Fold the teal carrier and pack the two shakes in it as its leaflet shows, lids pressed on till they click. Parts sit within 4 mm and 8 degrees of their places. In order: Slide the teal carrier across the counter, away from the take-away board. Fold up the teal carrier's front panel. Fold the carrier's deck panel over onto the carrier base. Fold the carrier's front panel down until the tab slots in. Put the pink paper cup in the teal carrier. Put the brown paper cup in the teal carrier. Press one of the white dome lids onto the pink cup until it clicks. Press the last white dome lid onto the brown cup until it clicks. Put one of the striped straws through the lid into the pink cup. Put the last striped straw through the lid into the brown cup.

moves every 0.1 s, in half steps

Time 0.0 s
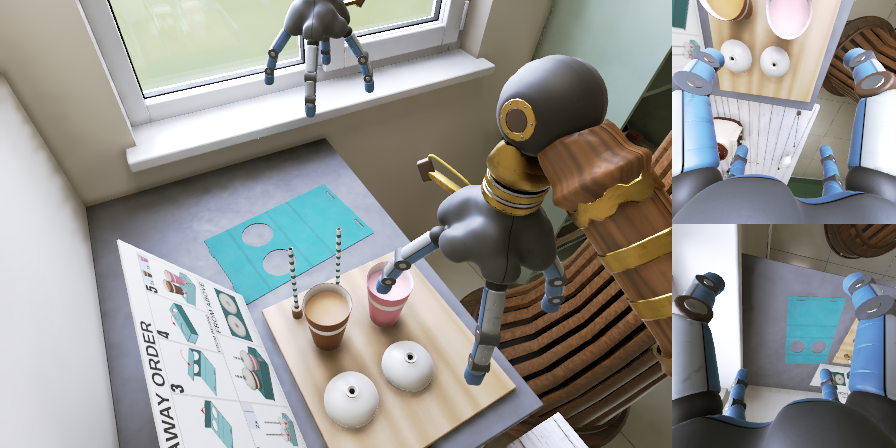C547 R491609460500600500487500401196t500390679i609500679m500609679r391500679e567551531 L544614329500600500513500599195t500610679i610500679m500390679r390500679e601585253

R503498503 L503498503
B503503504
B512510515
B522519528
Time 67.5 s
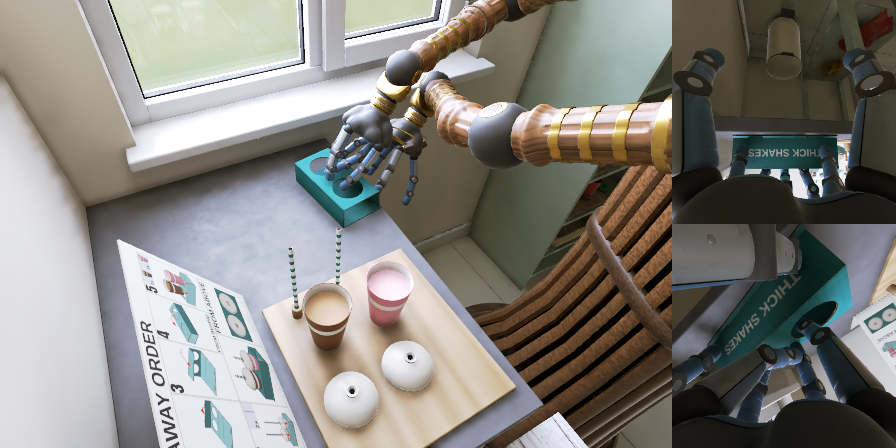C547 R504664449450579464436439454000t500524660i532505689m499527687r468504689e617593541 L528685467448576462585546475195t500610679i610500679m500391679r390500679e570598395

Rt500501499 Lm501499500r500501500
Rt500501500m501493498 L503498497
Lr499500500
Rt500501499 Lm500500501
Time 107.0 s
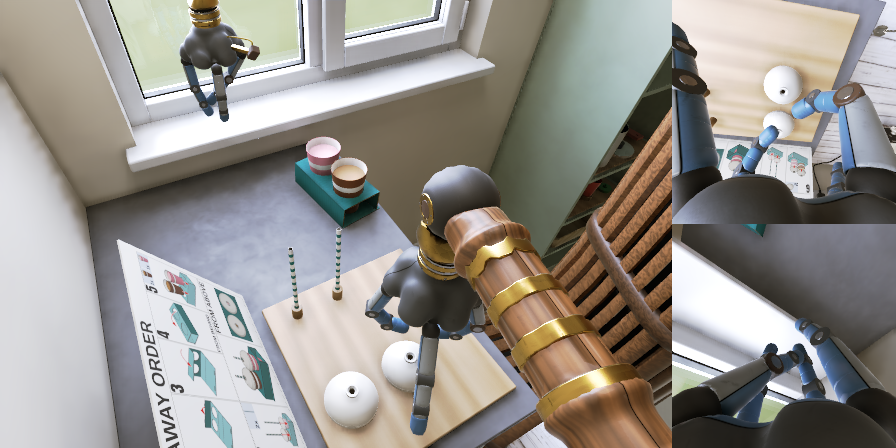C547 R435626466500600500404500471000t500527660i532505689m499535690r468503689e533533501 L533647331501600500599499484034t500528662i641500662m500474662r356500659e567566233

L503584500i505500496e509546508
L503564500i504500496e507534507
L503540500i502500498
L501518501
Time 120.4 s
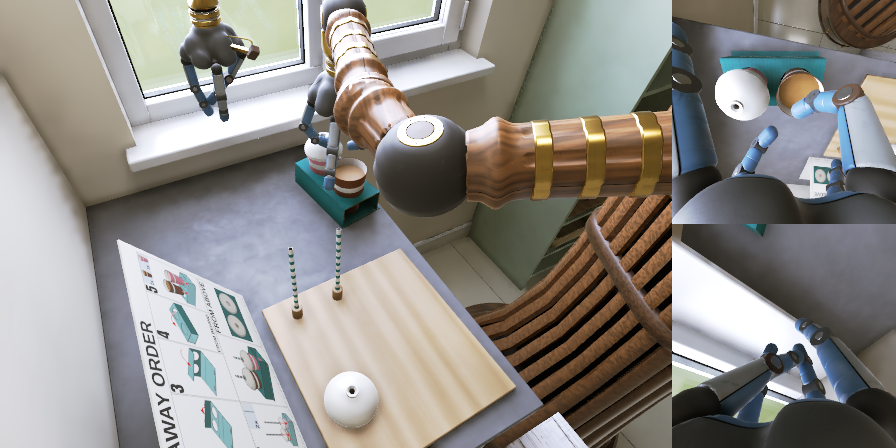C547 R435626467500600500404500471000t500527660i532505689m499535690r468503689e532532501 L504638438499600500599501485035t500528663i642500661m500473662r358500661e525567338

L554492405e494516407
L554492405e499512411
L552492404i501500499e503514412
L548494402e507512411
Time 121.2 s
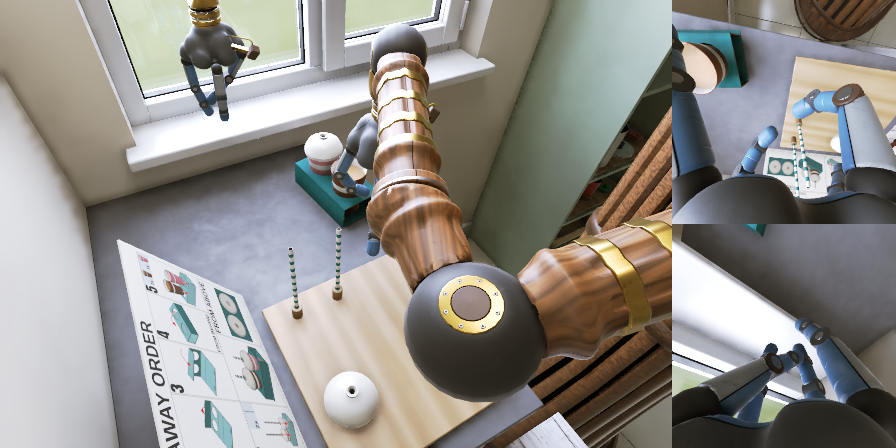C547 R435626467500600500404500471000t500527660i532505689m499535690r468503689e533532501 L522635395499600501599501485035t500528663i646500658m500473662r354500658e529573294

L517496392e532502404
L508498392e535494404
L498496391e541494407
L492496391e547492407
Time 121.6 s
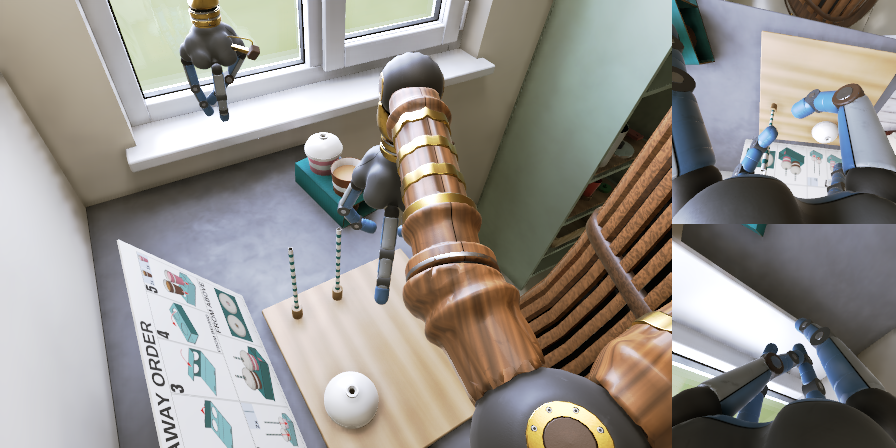C547 R435626467500600500404500471000t500527660i532505689m499535690r468503689e533533501 L523634371500600500599501485035t500528663i646500658m500473662r354500658e538573271

L484498392
L480500393
L474498396
L471498396e553484429
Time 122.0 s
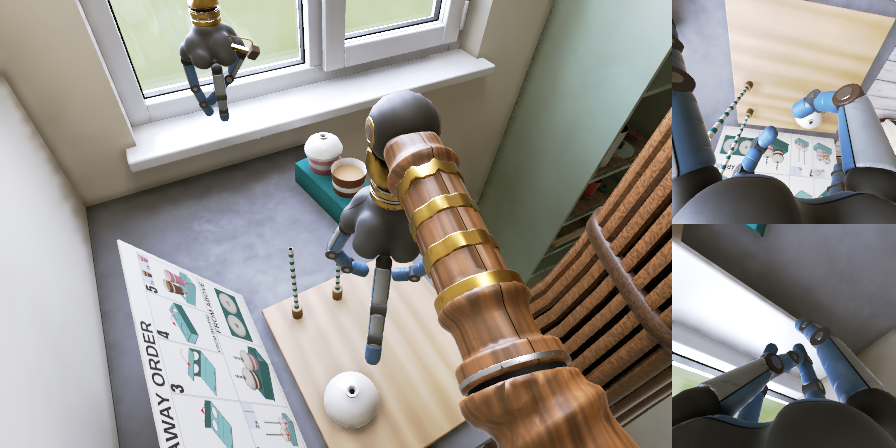C547 R435626467500600500404500471000t500527660i532505689m499535690r468503689e533532501 L517634347500600500599500485035t500528663i646500658m500473662r354500658e550572251

L470498398e552480436
L470500398e552486445
L470508400e552492450
L473522406e550496456
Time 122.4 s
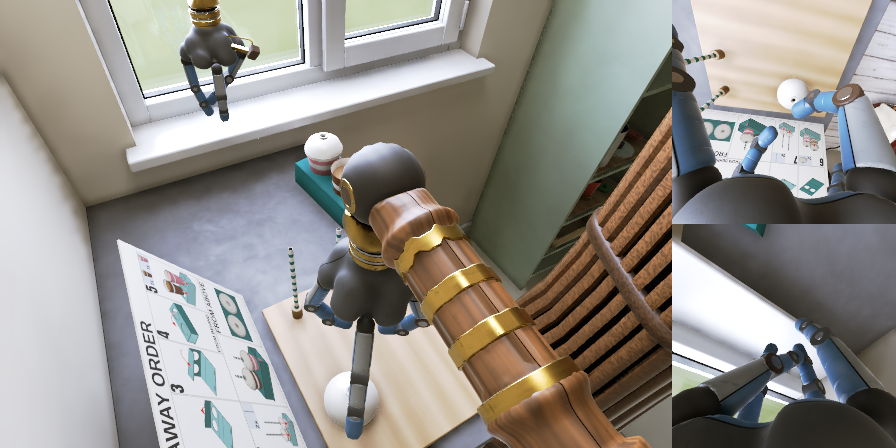C547 R435626467500600500404500471000t500527660i532505689m499535690r468503689e533532501 L510635325500600500599500485035t500528663i646500658m500473662r354500658e564568237

L481552427
L487580452
L494592478499502501500
L500590494e507542513
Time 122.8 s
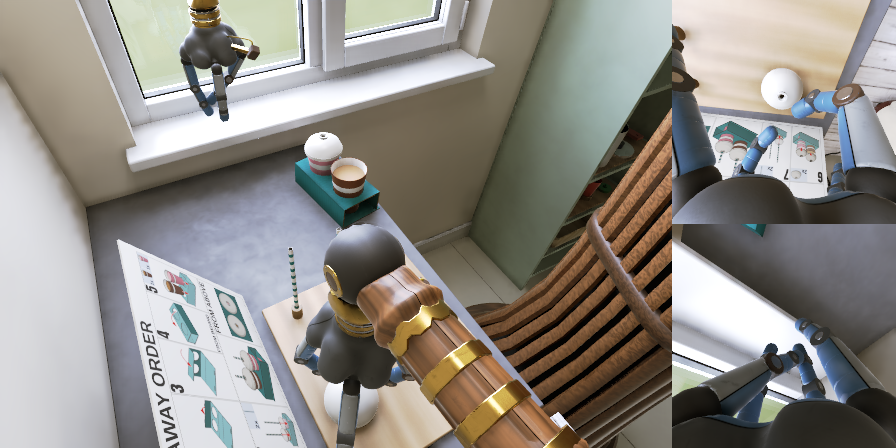C547 R435626466500600500404500471000t500527660i532505689m499535690r468503689e533533501 L507651316501600500599499485035t500528663i646500658m500473662r354500658e572575234

L503570503e500532514
L503544503e499522510
L503520500
hold
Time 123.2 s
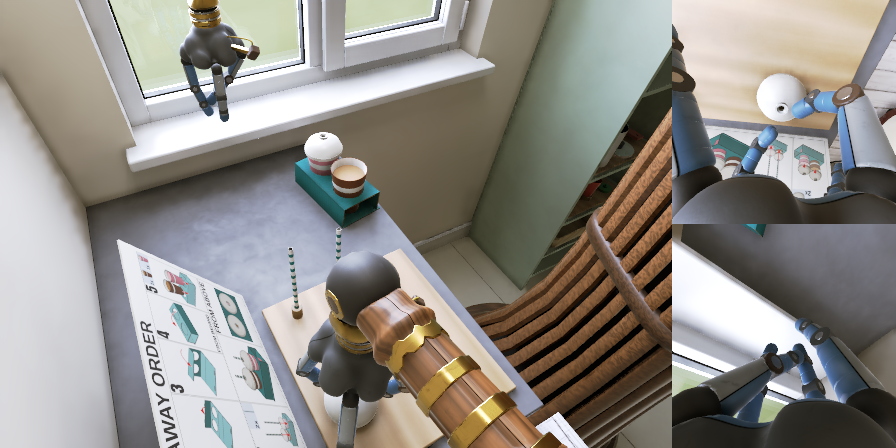C547 R435626466500600500404500471000t500527660i532505689m499535690r468503689e533533501 L507662316500600500599500484035t500528663i646500658m500473662r354500658e573580235

L503498503
hold
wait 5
L501500501
hold
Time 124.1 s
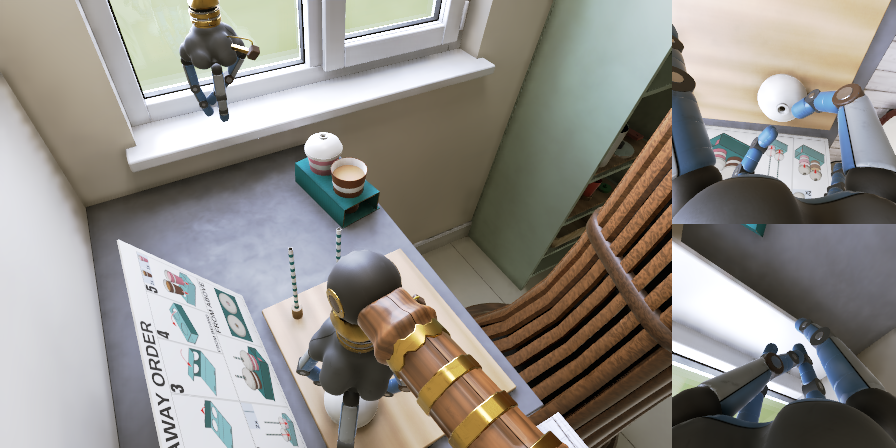C547 R435626466500600500404500471000t500527660i532505689m499535690r468503689e533533501 L507662316500600500599500484035t500528663i646500658m500473662r354500658e572580235

hold
L501498501
hold
L503500500
L503512500
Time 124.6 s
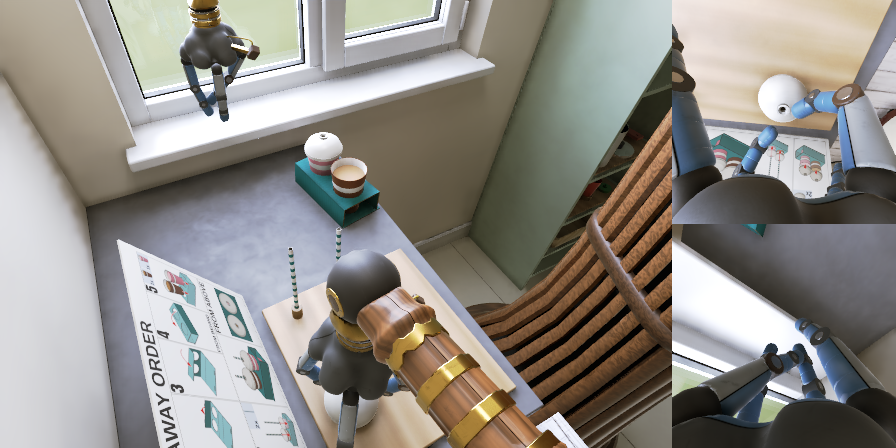C547 R435626467500600500404500471000t500527660i532505689m499535690r468503689e533533501 L507663316500600500599500484035t500528663i646500658m500473662r354500658e572580235

L501524501500498500500
L501528501
L503526500
L503516500
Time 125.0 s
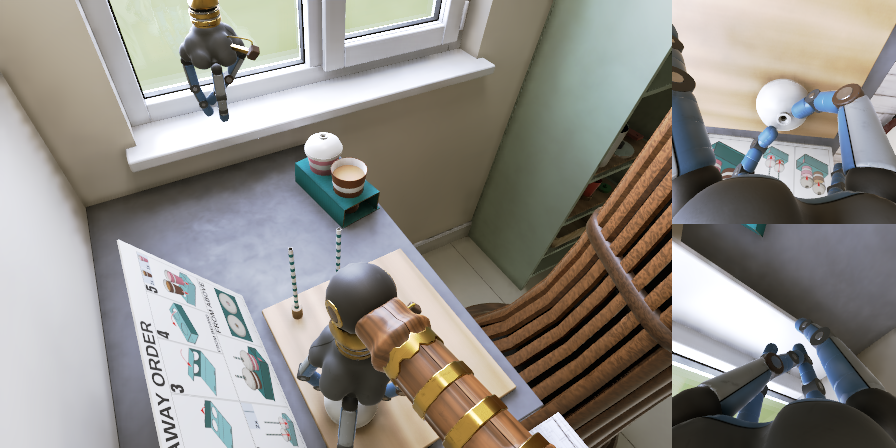C547 R435626466500600500404500471000t500527660i532505689m499535690r468503689e532533501 L507669316501600500599499485035t500528663i646500658m500473662r354500658e573584237

hold
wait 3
L503500500
L503502500
Lt500497500m500502500
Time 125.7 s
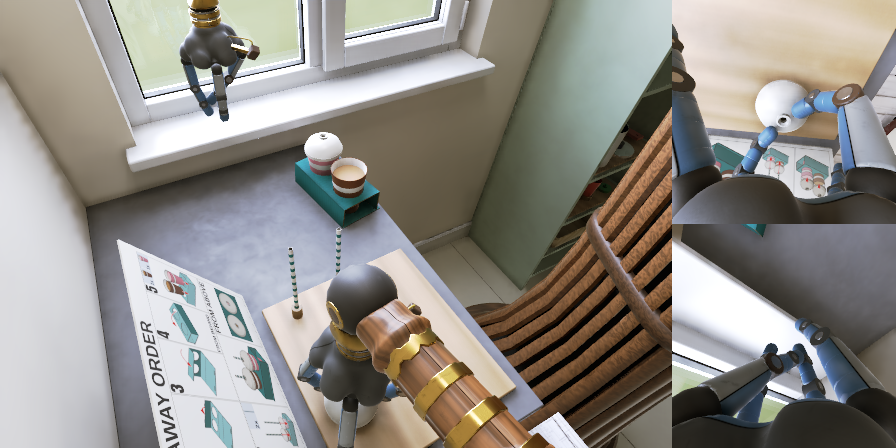C547 R435626466500600500404500471000t500527660i532505689m499535690r468503689e532533501 L507669317500600500599500485035t500528663i646500658m500473662r354500658e573584237

Lt500495500m500504500
hold
Lt500495500m500505500
Lt500496500m500505500
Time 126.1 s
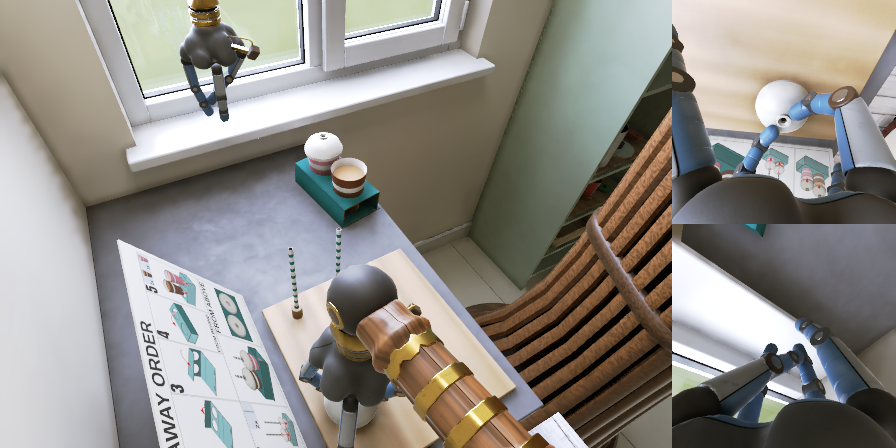C547 R435626466500600500404500471000t500527660i532505689m499535690r468503689e532533501 L507669317500600500599500485026t500523663i646500658m500477662r354500658e573584237

L501500501t500495500
L501502501t500495500m500505500
Lt500496500m500505500
L501502499t500496501
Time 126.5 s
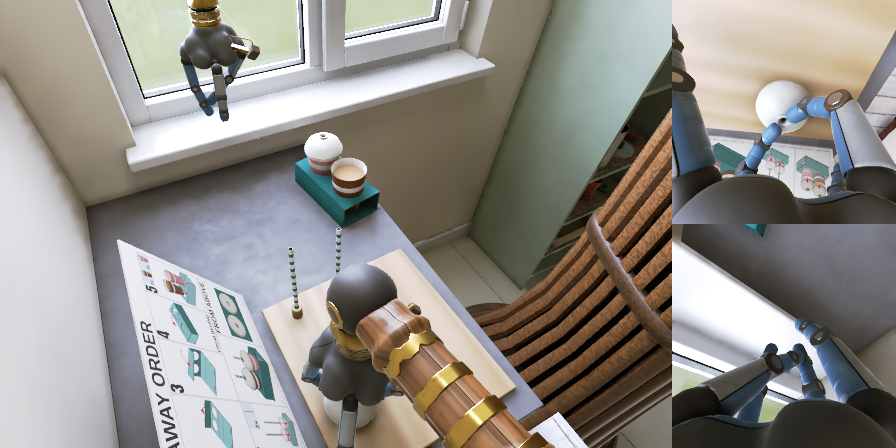C547 R435626467500600500404500471000t500527660i532505689m499535690r468503689e532533501 L507669317500600500599500485015t500517663i646500658m500482663r354500658e573584237

Lt500500499m500501500
Lt500498498i497500503m500503497r503500503
Li493500506m500504497r508500506
L503502500t500497498i493500506
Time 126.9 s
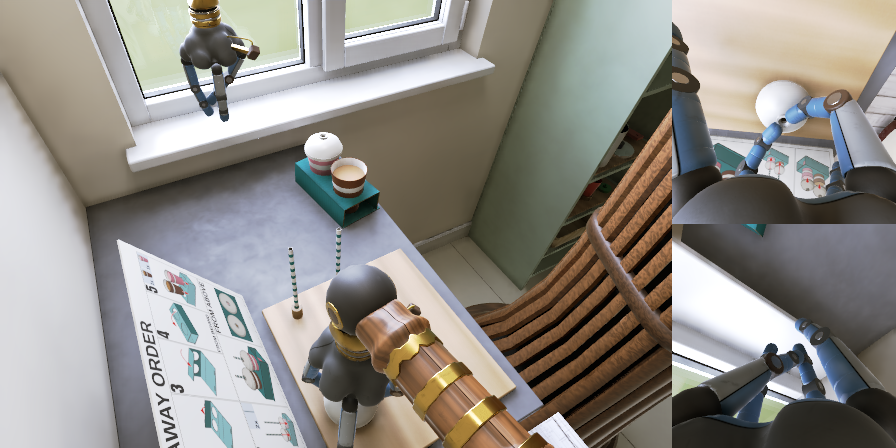C547 R435626467500600500404500471000t500527660i532505689m499535690r468503689e532533501 L507669317500600500599500485014t500516662i642500661m500483662r359500662e573584237

L503502500t500497499i493500506r508500506
Li493500506r508500506
Lr507500505
Li497500502r508500505
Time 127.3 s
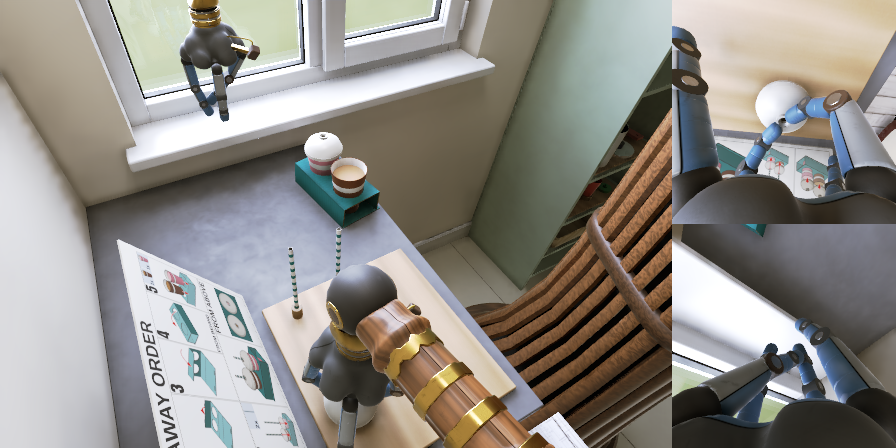C547 R435626467500600500404500471000t500527660i532505689m499535690r468503689e532533501 L507669317500600500599500485014t500516662i634500667m500483662r368500668e573584237

Lr507500504
Li499500501r506500504
Li497500502
hold
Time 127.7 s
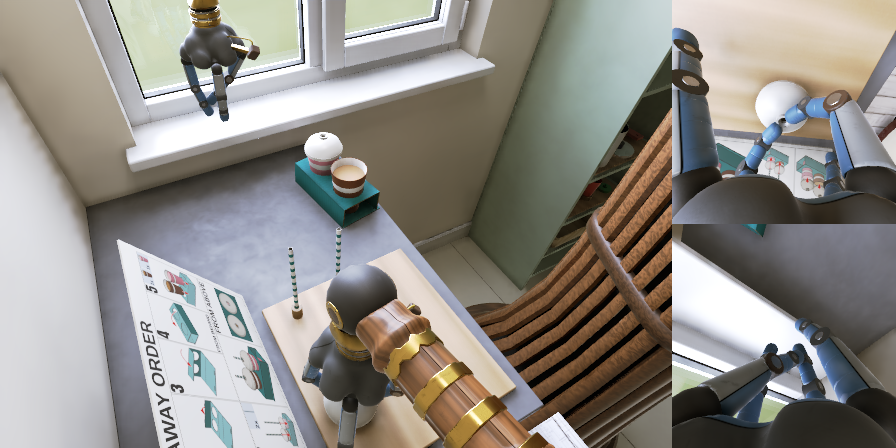C547 R435626467500600500404500471000t500527660i532505689m499535690r468503689e532533501 L507669317500600500599500485014t500516662i631500669m500483662r375500673e573584237

Li499500500
Li499500500
L503496500i498500501
L504486504i495500503
L509474514
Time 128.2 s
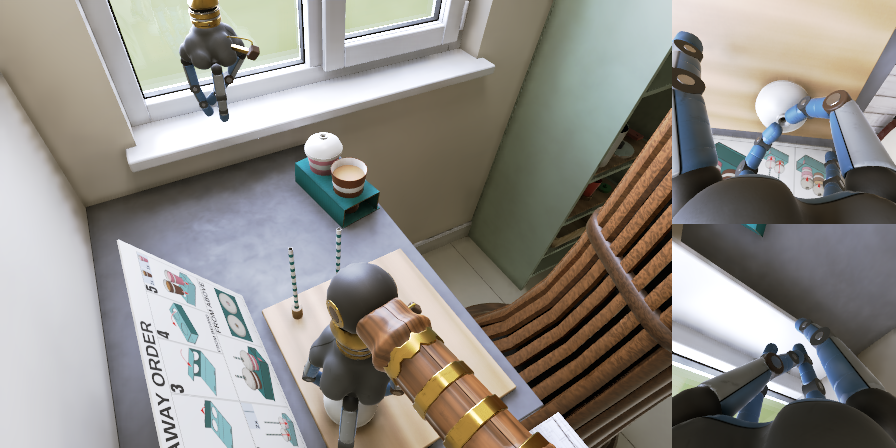C547 R435626466500600500404500471000t500527660i532505689m499535690r468503689e532533501 L508668317500600500599500485013t500516662i629500670m500483662r375500673e573584237

L522464540i495500502m500505497r501500500
L535458568t500497498i495500503r503500501
L541454582i494500503r504500502e457496531
L542452586i493500504r506500503e452494537
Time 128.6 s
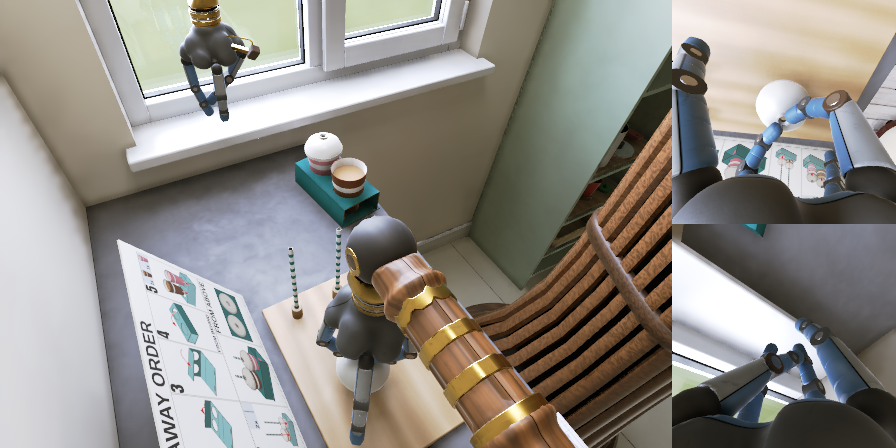C547 R435626466500600500404500471000t500527660i532505689m499535690r468503689e533533501 L514659330500600500599500485013t500516662i623500674m500483662r378500674e567583241

L544452585r506500503e450496541
L544452585i495500502
L541452585
L539452587
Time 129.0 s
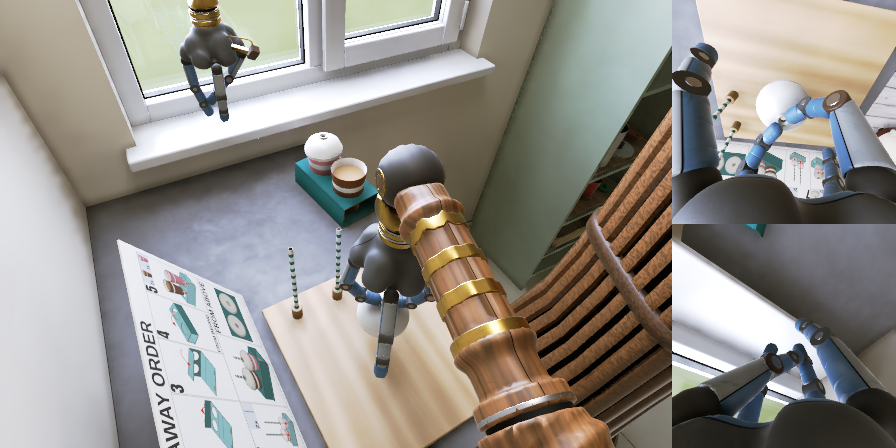C547 R435626467500600500404500471000t500527660i532505689m499535690r468503689e532533501 L523648349500600499599500486013t500516662i616500677m500483662r383500676e556583251

L534454590e441496568
L524458594e437492581
L516464597e438486587
L507468600e432458587
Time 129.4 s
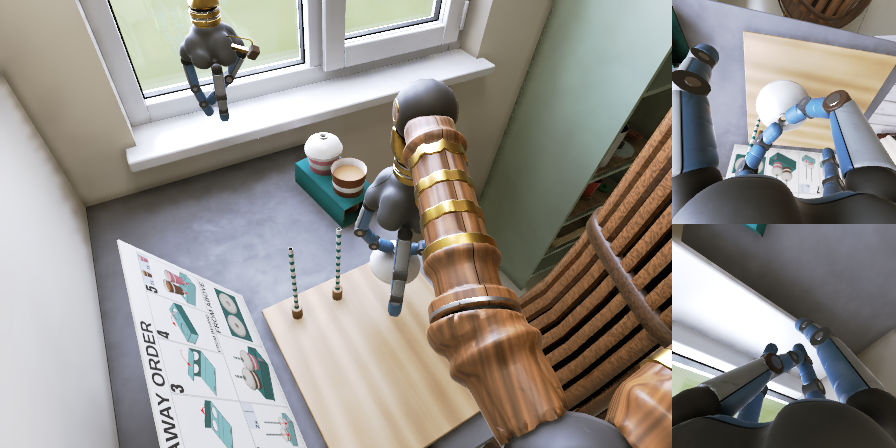C547 R435626467500600500404500471000t500527660i532505689m499535690r468503689e532532501 L528639371500600499599500485013t500516662i616500677m500483662r383500677e542581269

L496472601503502500500e436450588
L483476600e450470593
L473484598e462486596
L465490596e469490594
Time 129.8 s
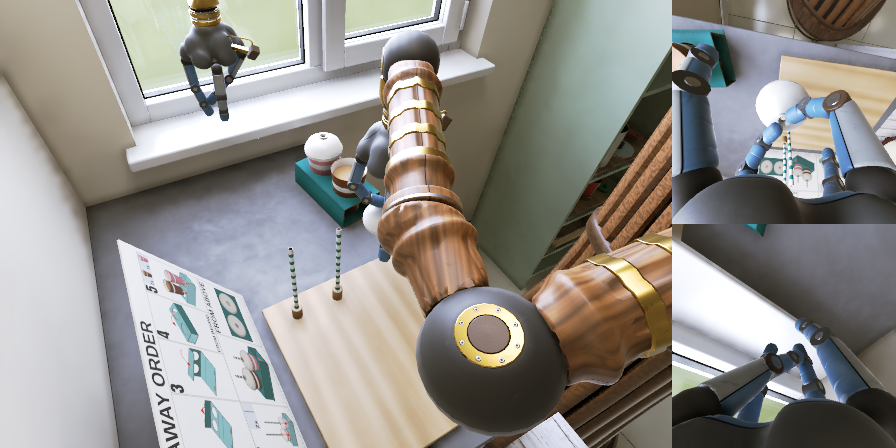C547 R435626467500600500404500471000t500527660i532505689m499535690r468503689e533532501 L525634394501600499599499485013t500516662i616500677m500483662r383500677e530573291

L458492592e476490590
L453496591e480486588
L450498591
L449500589
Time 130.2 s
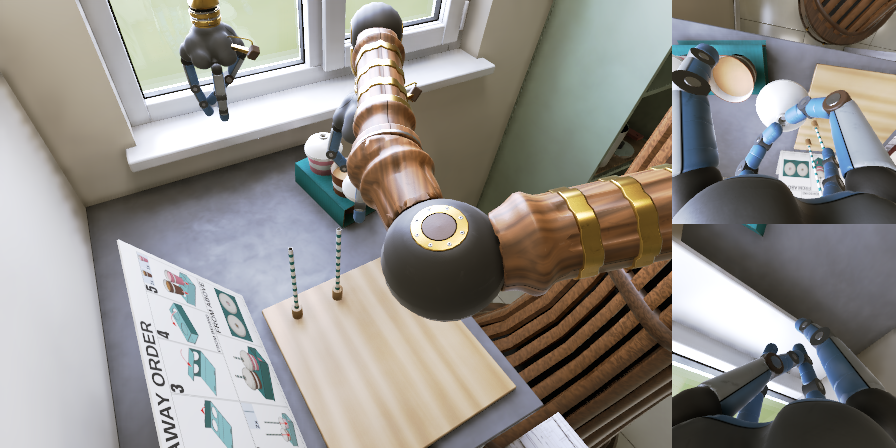C547 R435626467500600500404500471000t500527660i532505689m499535690r468503689e533532501 L514633415501600499599499485013t500516662i616500677m500483662r383500677e525570312

L450498585
L456500576e498486581
L469508550e500490555
L484516523
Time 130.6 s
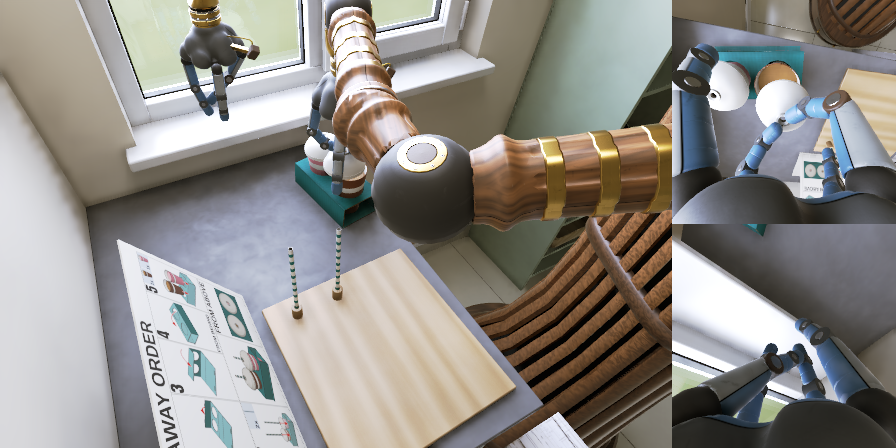C547 R435626467500600500404500471000t500527660i532505689m499535690r468503689e533532501 L505634432501600499599499485013t500516662i616500677m500483662r383500677e524567330

L493512504
hold
hold
hold
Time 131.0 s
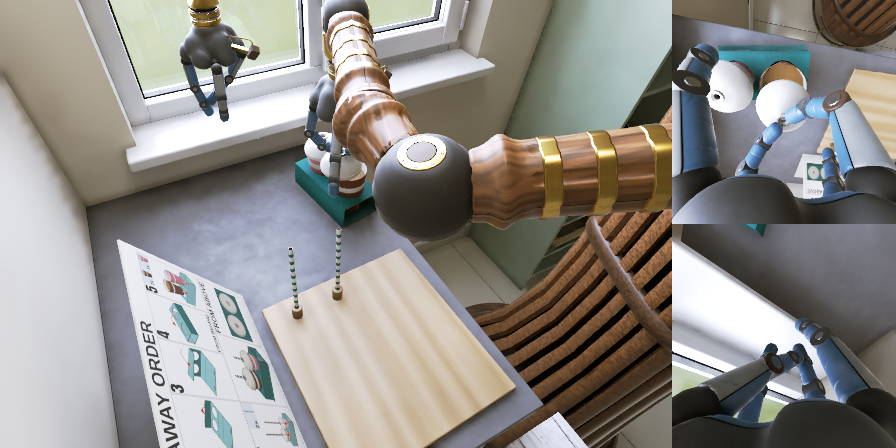C547 R435626466500600500404500471000t500527660i532505689m499535690r468503689e532532501 L504636433500600500599500485013t500516662i616500677m500483662r383500677e524568330

hold
hold
hold
hold
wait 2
